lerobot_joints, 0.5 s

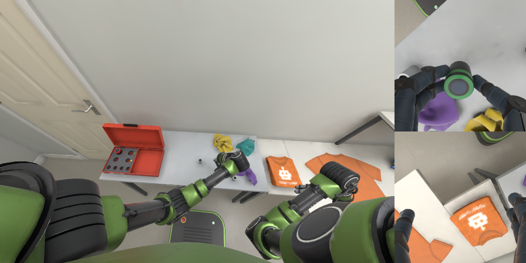R joints 50 -1 126 -36 -103 -131, 266 -540 194, 0 0 -100, 42 91 0, 126, tips 0 -75 146, 12 74 147, -12 74 147. L joints -53 17 83 -41 -105 -86, 420 -119 76, 1 0 -100, 65 76 0, 28, tips 0 23 145, 12 -22 146, -12 -22 146. Torso joints 685. Base. Camera 106 4 881, 59 5 -81, 8 -100 0
{"right_j1.pos": 50.0, "right_j2.pos": -1.1, "right_j3.pos": 126.5, "right_j4.pos": -36.5, "right_j5.pos": -102.9, "right_j6.pos": -130.5, "right_grip.pos": 100, "right_thumb_x.pos": 0.0, "right_thumb_y.pos": -74.9, "right_thumb_z.pos": 145.6, "right_index_x.pos": 11.5, "right_index_y.pos": 73.7, "right_index_z.pos": 146.7, "right_middle_x.pos": -11.5, "right_middle_y.pos": 73.7, "right_middle_z.pos": 146.7, "left_j1.pos": -53.3, "left_j2.pos": 16.7, "left_j3.pos": 83.1, "left_j4.pos": -40.8, "left_j5.pos": -105.5, "left_j6.pos": -86.2, "left_grip.pos": 22, "left_thumb_x.pos": 0.0, "left_thumb_y.pos": 23.0, "left_thumb_z.pos": 144.6, "left_index_x.pos": 11.5, "left_index_y.pos": -22.4, "left_index_z.pos": 146.1, "left_middle_x.pos": -11.5, "left_middle_y.pos": -22.5, "left_middle_z.pos": 146.5, "t1.pos": 684.6, "forward.pos": 0.0, "left.pos": 0.0, "turn_left.pos": 0.0}

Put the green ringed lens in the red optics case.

{"right_j1.pos": 50.0, "right_j2.pos": -1.1, "right_j3.pos": 126.4, "right_j4.pos": -36.5, "right_j5.pos": -102.8, "right_j6.pos": -130.5, "right_grip.pos": 100, "right_thumb_x.pos": 0.0, "right_thumb_y.pos": -74.8, "right_thumb_z.pos": 145.6, "right_index_x.pos": 11.5, "right_index_y.pos": 73.6, "right_index_z.pos": 146.8, "right_middle_x.pos": -11.5, "right_middle_y.pos": 73.6, "right_middle_z.pos": 146.8, "left_j1.pos": -43.8, "left_j2.pos": 8.5, "left_j3.pos": 99.1, "left_j4.pos": -42.6, "left_j5.pos": -109.8, "left_j6.pos": -93.7, "left_grip.pos": 10, "left_thumb_x.pos": 0.0, "left_thumb_y.pos": 6.1, "left_thumb_z.pos": 138.7, "left_index_x.pos": 11.5, "left_index_y.pos": -8.3, "left_index_z.pos": 141.2, "left_middle_x.pos": -11.5, "left_middle_y.pos": -7.0, "left_middle_z.pos": 141.5, "t1.pos": 684.7, "forward.pos": 0.0, "left.pos": 0.0, "turn_left.pos": 0.0}
